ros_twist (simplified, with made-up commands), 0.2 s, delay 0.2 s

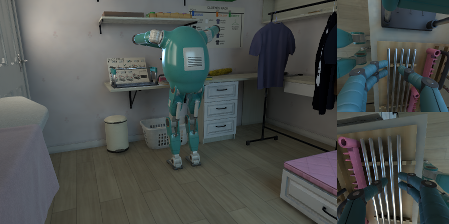R 321 -236 840, 15 1 -99, -99 0 -15, 22, tips 0 -20 145, 12 19 146, -12 19 147. L 305 45 890, 14 -1 -99, 99 1 14, 21, tips 0 20 145, 12 -19 146, -12 -19 147. Base. Camera -1969 843 1067, 92 -32 -24, -34 -94 -2

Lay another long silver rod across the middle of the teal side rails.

right_twist: {linear: {x: -0.019, y: -0.080, z: -0.027}, angular: {x: 0.00, y: 0.00, z: 0.00}}
right_gripper: {position: 0.022}
right_thumb: {thumb_x: 0.000, thumb_y: 0.000, thumb_z: 0.000}
right_index: {index_x: 0.000, index_y: 0.000, index_z: 0.000}
right_middle: {middle_x: 0.000, middle_y: 0.000, middle_z: 0.000}
left_twist: {linear: {x: -0.006, y: -0.011, z: -0.099}, angular: {x: 0.00, y: 0.00, z: 0.00}}
left_gripper: {position: 0.021}
left_thumb: {thumb_x: 0.000, thumb_y: 0.000, thumb_z: 0.000}
left_index: {index_x: 0.000, index_y: 0.000, index_z: 0.000}
left_middle: {middle_x: 0.000, middle_y: 0.000, middle_z: 0.000}
cmd_vel: {linear: {x: 0.000, y: 0.000}, angular: {z: 0.00}}
